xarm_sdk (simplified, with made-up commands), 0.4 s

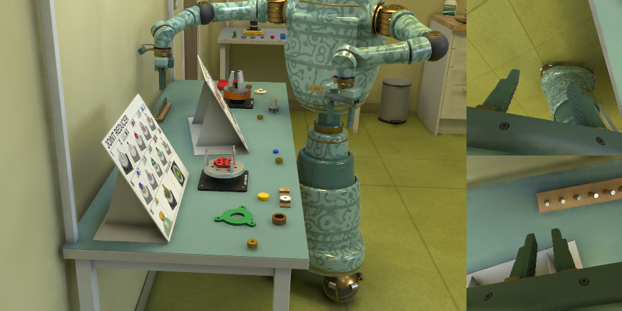R 497 -506 974, 1 -4 -100, -83 -56 2, 21. L 467 236 965, 0 0 -100, -17 -99 0, 66. Base. Camera 2109 893 1538, -78 -51 -37, -55 83 2
right.set_servo_cartesian([496.6, -506.1, 974.5, 179.0, -2.3, -56.2])
right.set_gripper_position(165)
left.set_servo_cartesian([467.4, 235.9, 964.8, 179.8, -0.1, -9.8])
left.set_gripper_position(507)
base.move(0.0, 0.0, 0.0)

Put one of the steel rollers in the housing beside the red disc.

right.set_servo_cartesian([497.3, -524.2, 903.5, 179.0, -2.9, -58.7])
left.set_servo_cartesian([467.3, 235.9, 964.7, 179.8, -0.1, -9.8])
